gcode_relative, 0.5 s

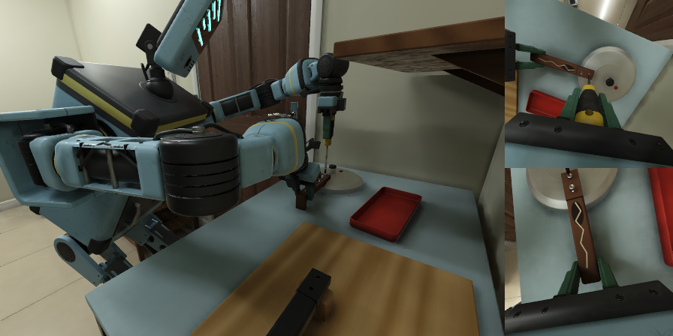R 537 66 43, 20 42 -88, 91 -42 0, 32. L 605 214 198, 1 0 -100, 33 94 1, 33. Base. Camera 540 -568 349, -23 91 -33, 97 24 -3

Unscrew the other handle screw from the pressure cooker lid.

T1 G91 G1 X0.0 Y0.0 Z0.0 A0.0 B0.0 C0.0 S0.0
T2 G91 G1 X0.2 Y0.2 Z-6.9 A-0.2 B-0.1 C4.6 S0.0
